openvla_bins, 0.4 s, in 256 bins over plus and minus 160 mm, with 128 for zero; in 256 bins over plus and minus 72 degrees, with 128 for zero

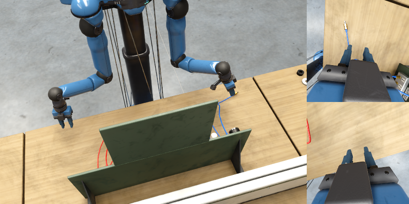R -486 130 1579, 7 76 64, -100 9 0, 37. L 450 -66 1625, 40 49 78, 26 75 -60, 37. Base. Camera 1473, -6 -57 -82

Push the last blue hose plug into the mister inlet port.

128 128 128 128 128 128 102 166 117 194 130 115 112 102 128 128 128
